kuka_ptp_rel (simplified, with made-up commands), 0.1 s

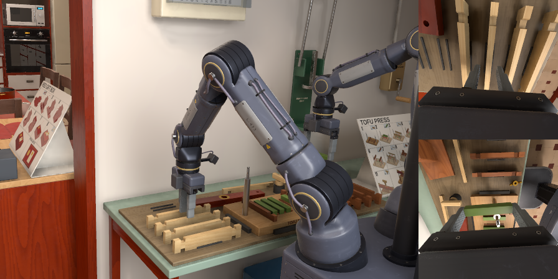R joints -19 20 -8 103 -19 62 108, 433 -175 993, 0 0 -100, -100 -6 0, 95. L joints 14 32 4 101 -30 47 -81, 461 301 868, 0 0 -100, -100 1 0, 33. Torso joints 500. Base. Camera -591 919 1402, 81 -53 -25, -53 -84 5

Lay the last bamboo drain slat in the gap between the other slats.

R: PTP_REL {A1 -2.27, A2 -0.29, A3 0.88, A4 -1.56, A5 0.83, A6 2.45, A7 2.70}
R: GRIP(79.7)
